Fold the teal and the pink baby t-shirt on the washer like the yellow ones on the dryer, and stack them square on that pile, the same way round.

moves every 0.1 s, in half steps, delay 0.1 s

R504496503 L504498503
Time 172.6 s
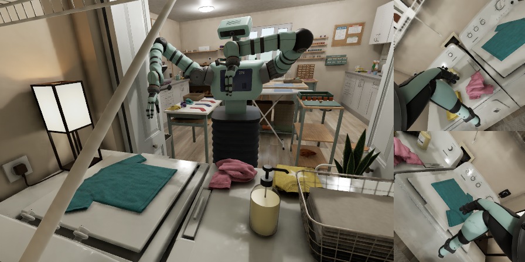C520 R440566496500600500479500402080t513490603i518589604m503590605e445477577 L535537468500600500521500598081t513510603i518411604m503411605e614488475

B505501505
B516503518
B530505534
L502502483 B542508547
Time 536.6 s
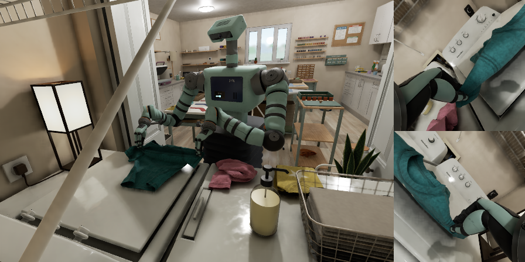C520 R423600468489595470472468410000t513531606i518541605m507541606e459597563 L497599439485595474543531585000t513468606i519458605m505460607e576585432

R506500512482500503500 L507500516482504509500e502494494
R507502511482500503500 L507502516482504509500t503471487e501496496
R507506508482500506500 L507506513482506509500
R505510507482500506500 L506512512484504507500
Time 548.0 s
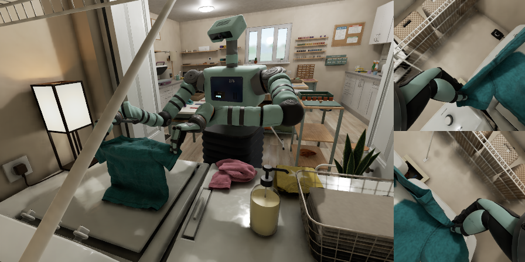C520 R405568413481575436477433429000t513531606i518541605m507541606e448580517 L479568384465574443542567562000t513467606i519458605m503460606e578550410

R514532537 L515532538
R514530540 L515530538
R514530540 L514530540
R515530538 L513530538
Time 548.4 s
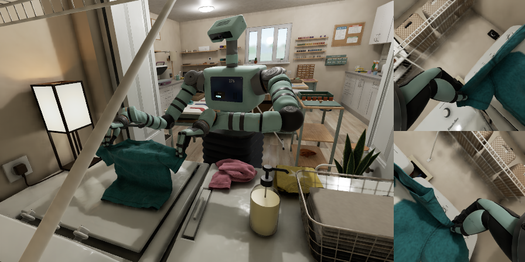C520 R408575421481574436477433429000t513531606i518541605m507541606e451587525 L482575392465574443542567562000t513467606i519458605m503460606e580556412

R514530537 L514530537
R513528538499500502500 L514528537e504524511
R514528537 L514528537499500502500e502522510
R514526537497498500500 L514526537
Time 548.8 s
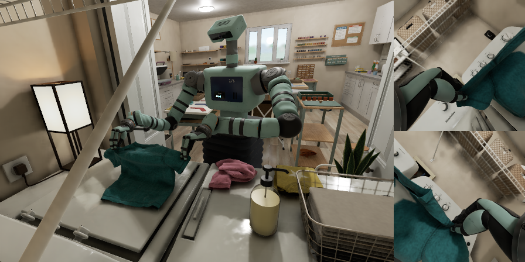C520 R411583429480574436477433429000t513531606i518541605m507541606e454593534 L485583400465574443542567562000t513467606i519458605m503460606e581563414

R514526537 L514526537499500502500
R512526536 L514526537
R514524534 L514526537
R514522534499500502500 L514524534
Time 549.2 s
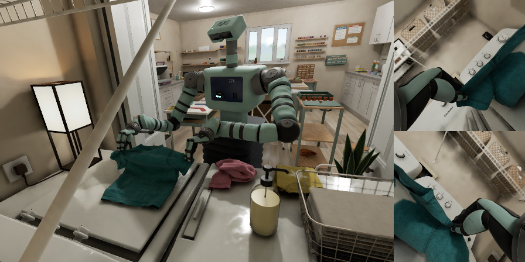C520 R413589437481573435478432430000t513531606i518541605m507541606e457597543 L487589408464573442541568561000t513467606i519458605m503460606e582569418

R514522534 L513520531497500500500e503518513
R512520533497500500500 L512520533e500516513
R510520532e517508529 L510520532499500502500
R510520532 L512520530
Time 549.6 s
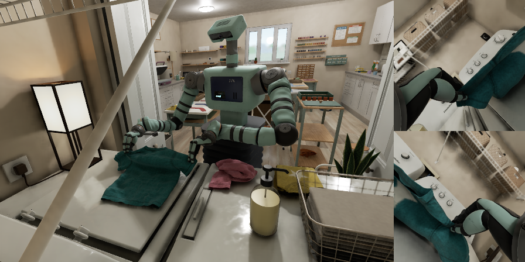C520 R416594444480572434478431431000t513531606i518541605m507541606e461599552 L490594415464573441541569560000t513467606i519458605m503460606e582574421

R510518529 L511518527499500502500
R510516526497500500500 L511516527
R511514524 L510514526497500500500
R511512524 L511514524
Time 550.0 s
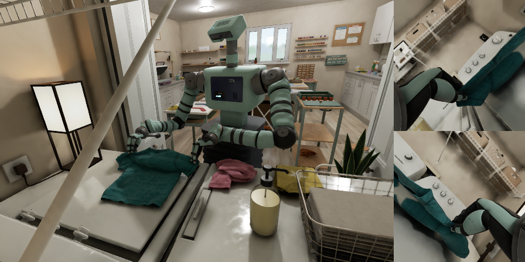C520 R418599450480572433478430432000t513531606i518541605m507541606e464600558 L492599422463572441540570560000t513467606i519458605m503460606e583579425

R510512523499500502500 L510512523499500502500
R508512522 L508512522499500502500
R508510519497500500500 L508510519499500502500
R508508519 L509508518499500502500e501506506
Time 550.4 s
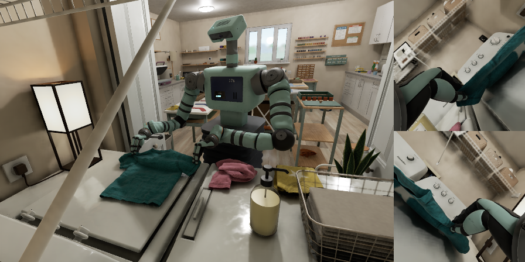C520 R419602455480571433479430432000t513531606i518541605m507541606e465600564 L493602427463571440540571559000t513467606i519458605m503460606e583583428

R507508516499500502500 L507508516
R507504513499500502500 L507506513499500502500
R505500509 L505502509
hold
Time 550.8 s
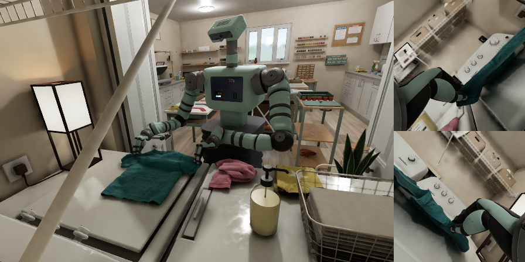C520 R421605459479570431479428434000t513531606i518541605m507541606e466600569 L494604430462570439539572558000t513467606i519458605m503460606e583585430

R502498501
L503498500
hold
hold
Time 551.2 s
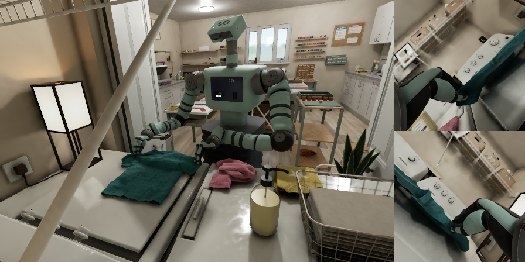C520 R421605459479570431479428434000t513531606i518541605m507541606e466599569 L495605430462570439539572558000t513467606i519458605m503460606e583585430

L503498500
hold
hold
L503496500
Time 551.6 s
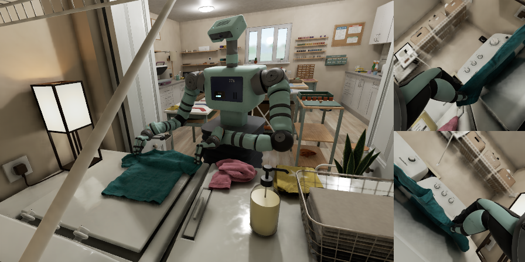C520 R421605459479570431479428434000t513531606i518541605m507541606e466599569 L495605430462570439539572558000t513467606i519458605m503460606e584585430

Rt501521491i498490495m497495496
Rt500503497i499506500m497506499
Rt500488499i500518501m499516500
Rt500484499i500521500m499521500
Rt500484500i500517499
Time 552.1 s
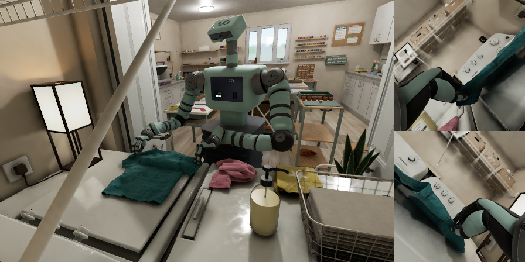C520 R421605459479570431479428434012t513527604i518552606m504551606e466599569 L495605430462570439539572558000t513467606i519458605m503460606e584585430

Rt500492500i500507499
Rt500498500m500502500
hold
R503496503 L502498501
R503494505 L502500504
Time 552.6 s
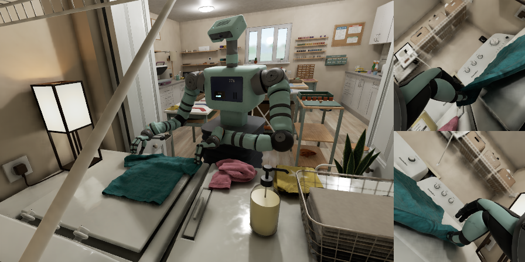C520 R421605459479570431479428434034t513516604i518563605m503562605e466599569 L495605430462570439539572558000t513467606i519458605m503460606e584585430

R504494508 L502502504
R504496511 L502502504
R504496511 L502500504
R504496508 L502500504
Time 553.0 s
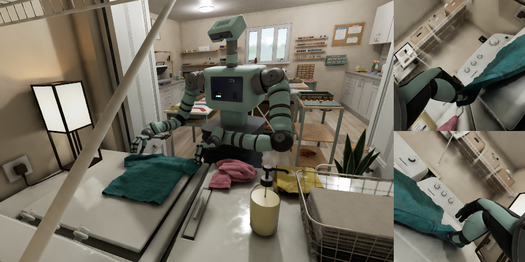C520 R421605461479570431479428434034t513516604i518563605m504562605e466599571 L495605431462570439539572558000t513467606i519458605m503460606e583585431

R504496508 L502502504
R504494508
R505494509 L502500504
R505496509 L502500504
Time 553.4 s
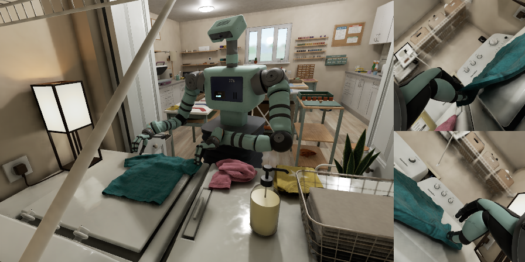C520 R421604462479570431479428434034t513516604i518563605m504562605e467599573 L494606431462570439539572558000t513467606i519458605m503460606e583586431

R502496510 L502500504
R504494508 L502500504
R503496505 L502500504
hold
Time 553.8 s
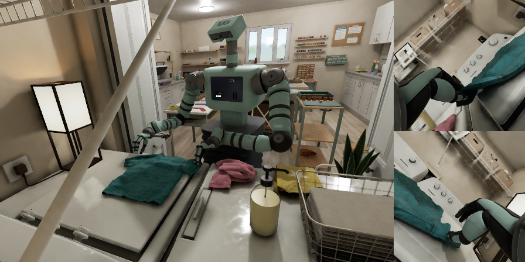C520 R422604464479570431479428434034t513516604i518563605m504562605e467598575 L494607432462570439539572558000t513467606i519458605m503460606e583586432

hold
hold
R505492509503500500500 L503496500501500498500
R509486518507500498500 L503496503505500497500
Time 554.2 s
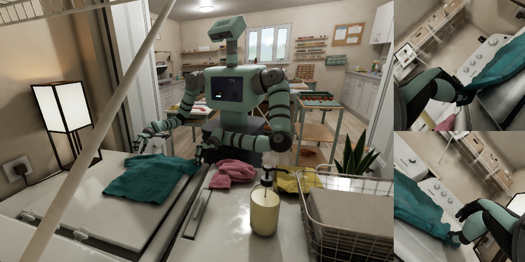C520 R422604465479570432479429433034t513516604i518563605m504562605e467598575 L494607432462570439539571558000t513467606i519458605m503460606e583586432

R510484523510500498500 L503496503507500495500
R510482526511500496500 L503498503509500495500
R510480523513500497500 L502496501511500493500
R508478519515500497500 L502496501512500492500
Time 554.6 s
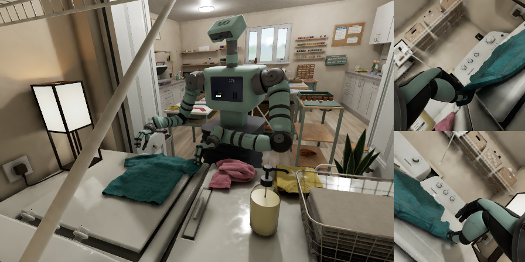C520 R424601470481575437477434428034t513516604i518563605m504562605e469598577 L495607433465575444542566562000t513467606i519458605m503460606e583587432

R506476512517498495500 L502498501513500493500e497496495
R503474505518496497500 L503498503515500491500
R504472498520494498500e462486487 L503496500515500491500
R503472497520492498500e451478484 L503498500515500491500
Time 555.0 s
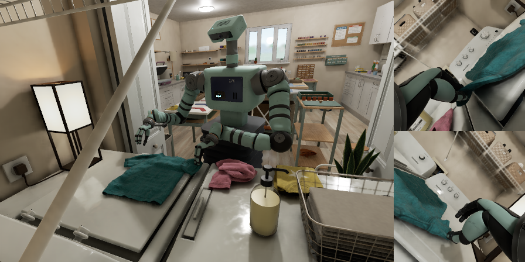C520 R424597472484584447477445420034t513516604i518563605m504562605e465597577 L495607433471583452546556569000t513467606i519458605m503460606e583586432

R502472494523490498500e443472485 L503498500513500490500
R499474492523490498500 L503498500512500492500
R499474489520490498500 L503498500513500493500
R499476486518492499500 L503498500513500493500
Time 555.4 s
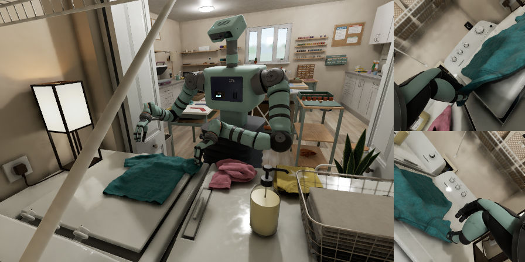C520 R424592471489591461482459410034t513516604i518563605m504562605e454591573 L495608433476589461549546574000t513467606i519458605m503460606e583586432

R497478482517492498500 L503498500511500493500
R497478482514494499500 L503498500509500495500
R497480482513494500500 L503500500509500495500
R498484483510496500500 L504500501507500495500
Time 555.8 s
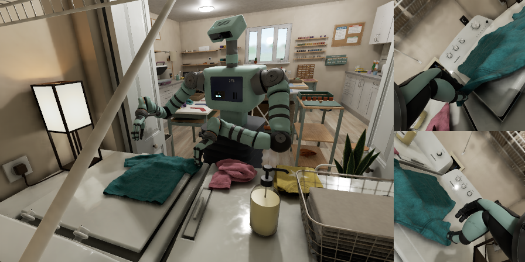C520 R423588467492595472487471405034t513516604i518563605m504562605e443584568 L495608433481593468551537577000t513467606i519458605m503460606e582586432

R500490490506498499500
hold
hold
R500498497501504498500
